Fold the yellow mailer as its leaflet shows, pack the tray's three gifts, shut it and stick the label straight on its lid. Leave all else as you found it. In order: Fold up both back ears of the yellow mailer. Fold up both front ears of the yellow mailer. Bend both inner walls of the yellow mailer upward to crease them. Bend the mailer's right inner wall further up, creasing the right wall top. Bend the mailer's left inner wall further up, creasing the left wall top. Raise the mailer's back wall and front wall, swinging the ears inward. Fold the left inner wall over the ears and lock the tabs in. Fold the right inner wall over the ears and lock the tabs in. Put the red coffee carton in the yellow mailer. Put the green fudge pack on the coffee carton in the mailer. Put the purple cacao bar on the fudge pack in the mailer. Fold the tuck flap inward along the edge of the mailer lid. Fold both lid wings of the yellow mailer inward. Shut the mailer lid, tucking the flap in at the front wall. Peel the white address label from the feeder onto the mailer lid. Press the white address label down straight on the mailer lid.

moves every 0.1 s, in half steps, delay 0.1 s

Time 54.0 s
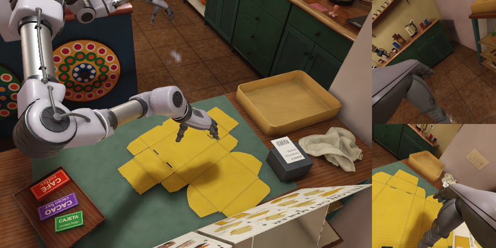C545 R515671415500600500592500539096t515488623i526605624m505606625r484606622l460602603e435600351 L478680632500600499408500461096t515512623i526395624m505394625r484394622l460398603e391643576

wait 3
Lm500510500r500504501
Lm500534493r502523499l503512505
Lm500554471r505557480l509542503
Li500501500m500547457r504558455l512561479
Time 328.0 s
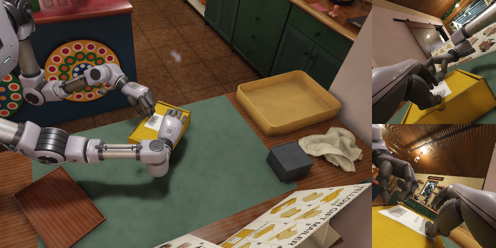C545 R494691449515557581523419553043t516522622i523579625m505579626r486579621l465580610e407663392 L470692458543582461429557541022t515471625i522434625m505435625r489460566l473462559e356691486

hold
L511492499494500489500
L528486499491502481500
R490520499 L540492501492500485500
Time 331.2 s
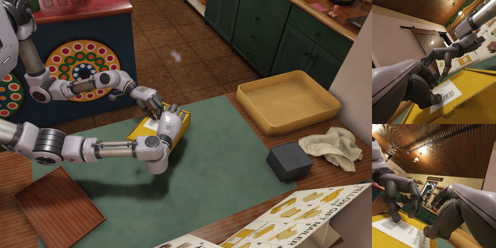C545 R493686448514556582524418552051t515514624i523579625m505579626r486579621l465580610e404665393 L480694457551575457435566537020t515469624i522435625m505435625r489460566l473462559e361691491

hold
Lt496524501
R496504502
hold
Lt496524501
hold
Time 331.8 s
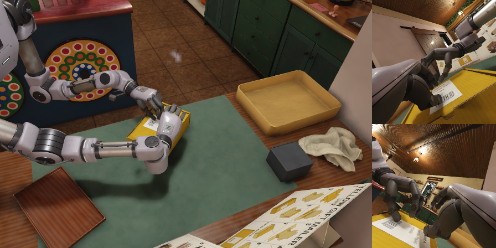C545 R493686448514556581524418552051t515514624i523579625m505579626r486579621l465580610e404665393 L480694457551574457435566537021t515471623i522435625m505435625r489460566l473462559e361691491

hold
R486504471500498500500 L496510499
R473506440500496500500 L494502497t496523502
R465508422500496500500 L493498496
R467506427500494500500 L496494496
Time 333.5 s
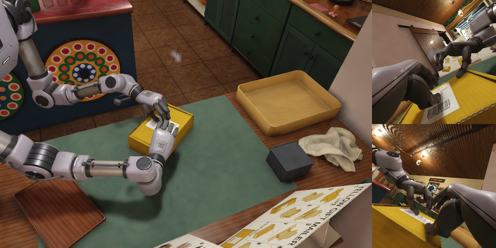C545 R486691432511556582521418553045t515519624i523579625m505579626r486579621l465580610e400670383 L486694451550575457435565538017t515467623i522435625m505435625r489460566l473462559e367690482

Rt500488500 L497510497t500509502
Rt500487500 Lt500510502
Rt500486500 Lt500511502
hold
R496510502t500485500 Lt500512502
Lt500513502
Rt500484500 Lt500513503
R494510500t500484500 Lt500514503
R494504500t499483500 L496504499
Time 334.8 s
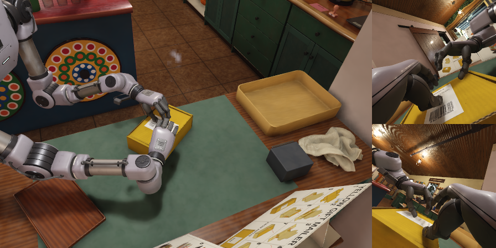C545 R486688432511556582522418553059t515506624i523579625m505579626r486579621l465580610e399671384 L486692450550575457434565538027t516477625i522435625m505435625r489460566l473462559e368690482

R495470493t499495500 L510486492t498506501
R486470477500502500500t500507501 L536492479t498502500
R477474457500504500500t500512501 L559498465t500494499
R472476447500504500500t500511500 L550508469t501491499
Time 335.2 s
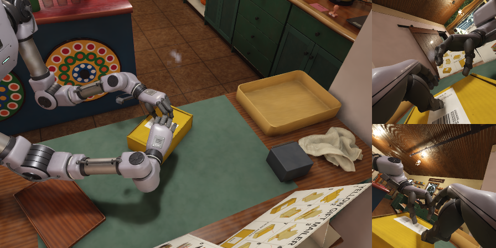C545 R483682426513557581523418553055t515510625i523579625m505579626r486579621l465580610e395674382 L494691445550575457434565538029t514479625i522435625m505435625r489460566l473462559e375689477

R471478449501504501500t500507500 L519516488t501492499
R468480452501504501500 L501520501t500495499
R469480450500504500500 L499520501
R474478449500504500500 L501516499
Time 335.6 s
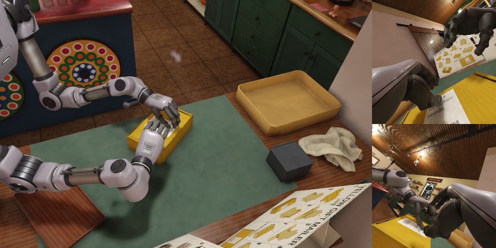C545 R477678417515557581524418553050t515514625i523579625m505579626r486579621l465580610e388679375 L495694445550575457434565538019t516468623i522435625m505435625r489460566l473462559e377688477

R475480453501504499500 L501512499t499504501
R482490473 Lt499506502
R492496490 Lt499508502
R500500500501500501500 L497502500t499510503
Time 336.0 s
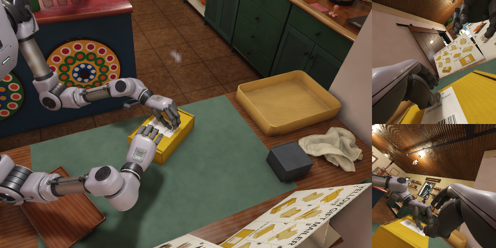C545 R474675411517556581525418552050t515514625i523579625m505579626r486579621l465580610e384680369 L495694445550575457435566538015t516465623i522435625m505435625r489460566l473462559e377688477

L497496500t498512503
L497490500t498512502
L497488500t498512502
L497480500
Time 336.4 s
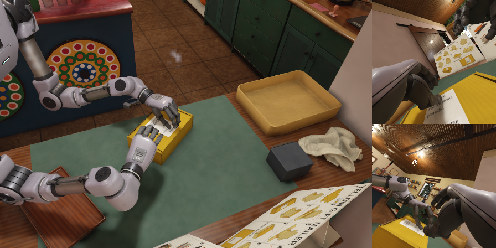C545 R474675411517556581525418551050t515514625i523579625m505579626r486579621l465580610e384680369 L495692445550575457434565538024t515474625i522435625m505435625r489460566l473462559e377688476

L497476500
L499482501t501499499
Lt501494499
Lt501494499
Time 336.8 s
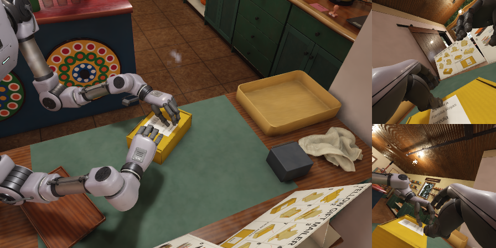C545 R474675411517556581525418551050t515514625i523579625m505579626r486579621l465580610e384680369 L495689445550575457434565538026t514476625i522435625m505435625r489460566l473462559e377688476

hold
Lt500498500
hold
L503500500t500499500
R503498500 L504498501
hold
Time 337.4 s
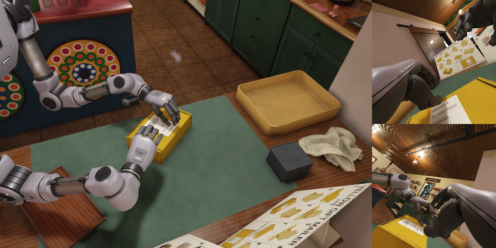C545 R474675411517556581525418551050t515514625i523579625m505579626r486579621l465580610e384680369 L495689445550575457434565538022t515472625i522435625m505435625r489460566l473462559e378688476

hold
hold
R487492499t500499500i500501500m500501500r500501500l500501500 L494478516t500501500i500499500m500499500
R477484495t500495500i500505500m500504500r500505500l499504500 L486456536501498501500t500504500i500496500m500496500
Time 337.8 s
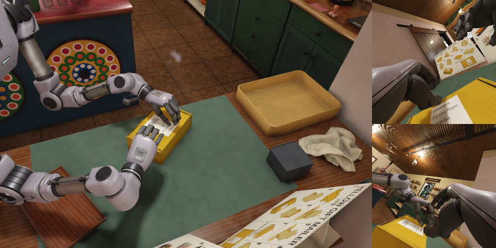C545 R473674410517556581525418551050t515514625i523579625m505580626r486580621l465580610e384681369 L495687446550575457434565538023t515472625i522434625m505434625r489460566l473462559e378688477

R471480496t500492500i501508500m500508500r499508500l498507500 L484452559504496501500t500507500i501492500m500492500
R471480496t500490500i501510500m500510500r499510500l499506500 L488464570507496501500t500510500i501490500m500490500
R471480496t500489500i501510500m500511500r499510500l499506499 L491468575509496502500t500511500i501490500m500489500
R474478496t500489500i501510500m500511500r499510500l498509497 L492470577509496502500t500511500i501490501m500489500
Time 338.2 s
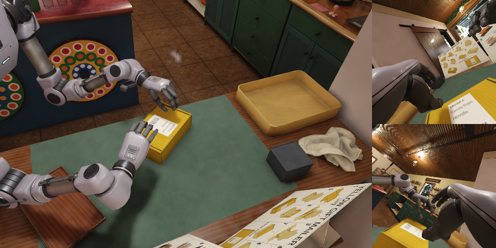C545 R467670409517556581525418551073t515503625i525591626m505591626r485591622l463589609e379683367 L492679460550578462433563539044t515482625i523423625m505423625r489460566l473462559e378689490

R473478494t500489499i501508500m500510499r499510500l498510496 L492470577509496502500t500511500i501490501m500490500
R474480496t500490498i501510499m500510499r499508500l498510496 L489470577509496502500t500511500i501489500m500490500
R483488498t501492498i501508499m500508500r499507500l498507496 L489470577509496502500t500511500i501489500m500490500
Rr499506500 L492472571509496502500t500511500i501489500m500489500
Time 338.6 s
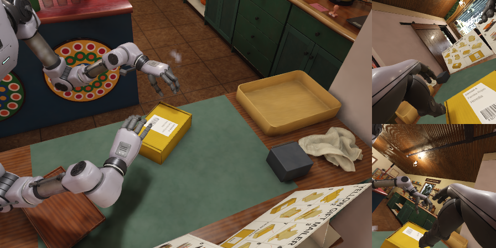C545 R463666408517556581525418552096t515490623i526604625m505604625r484603622l461599605e375684365 L490673476550581468430559541072t515496625i525409626m505410626r489460566l473462559e379686511

Rm500502500 L496482545t500511500i501490500m500489500
Rt500499500 Lt500510499i501493500m500489500
Rl499504498 Lt501508498i501493498m500491499
hold
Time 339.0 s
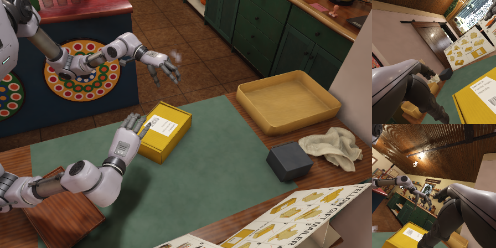C545 R463666408517556581525418551096t515487623i526605624m505606625r484606622l461600604e375684365 L489670482550582471429558541096t515511623i526398626m505395625r489460566l473462559e379683520

Lm500498500
hold
hold
hold
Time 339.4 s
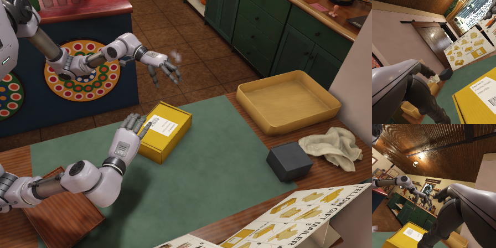C545 R463666408517556581525418551096t515488623i526605624m505606625r484606622l460602603e375684365 L489670482550582471429558541096t515512623i526398626m505394625r489460566l473462559e379684520

hold
hold
hold
hold
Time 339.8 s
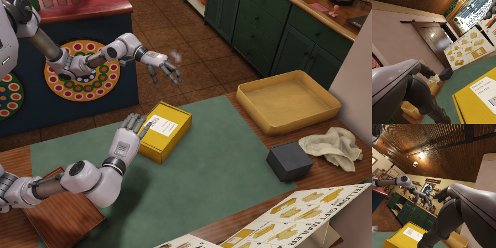C545 R463666409517556581525418551096t515488623i526605624m505606625r484606622l460602603e375684365 L489670482550582471429558541096t515512623i526398626m505394625r489460566l473462559e379684520

hold
hold
hold
hold
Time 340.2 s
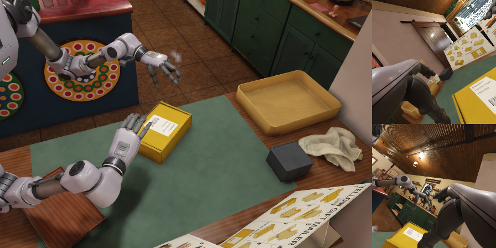C545 R463666409517556581525418551096t515488623i526605624m505606625r484606622l460602603e375684365 L489670482550582471429558541096t515512623i526398626m505394625r489460566l473462559e379684520

done
